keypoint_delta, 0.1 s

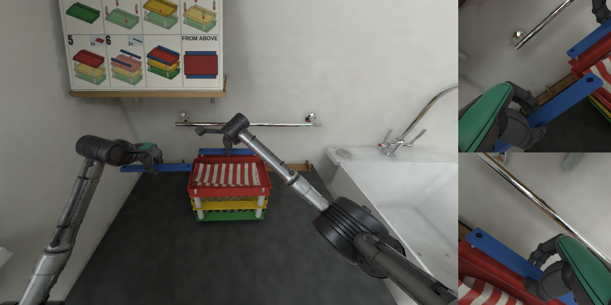R -1 389 503, -1 99 13, -1 -13 99, 19, tips 16 28 124, 24 62 126, 6 62 125, -10 43 55, -22 42 51. L -257 379 393, 1 99 14, -1 14 -99, 19, tips 16 -28 125, 24 -62 126, 6 -62 125, -10 -43 56, -22 -42 51. Base. Head 0 33. Camera 595, 0 62 78, 100 0 0

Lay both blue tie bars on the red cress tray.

R500500500498499515498503486t502515496i499492498m500494498r500499500l500500500 L500500500500497514500501485t503485496i498511496m500505499r500500500l500500500 B500500500
